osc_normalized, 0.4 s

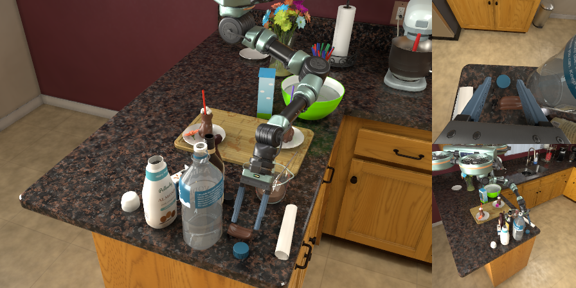R 571 -200 101, 41 -46 -79, -74 -67 0, 54. Camera 1292 -585 921, -76 31 -57, 38 92 0

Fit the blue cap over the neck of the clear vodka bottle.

[0.015, -0.018, -0.053, 0.000, 0.000, 0.000, -0.35]
